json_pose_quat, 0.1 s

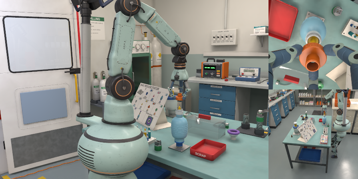R 295 -136 1073, -1 0 -100, 12 99 0, 39, tips 0 -28 147, 24 13 146, -23 14 146. Base. Camera -758 -821 1342, 71 69 -18, 69 -72 -3
{"arm": {"position": [0.295, -0.136, 1.073], "rotation": [0.003, -0.059, -0.998, -0.001], "gripper": 0.039, "thumb": [0.000, -0.028, 0.147], "index": [0.024, 0.013, 0.146], "middle": [-0.023, 0.014, 0.146]}, "base": [0.000, 0.000, 0.000]}

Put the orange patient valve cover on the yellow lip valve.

{"arm": {"position": [0.296, -0.136, 1.060], "rotation": [0.006, -0.059, -0.998, 0.004], "gripper": 0.025, "thumb": [0.000, -0.008, 0.138], "index": [0.000, -0.002, 0.133], "middle": [-0.001, 0.001, 0.135]}}
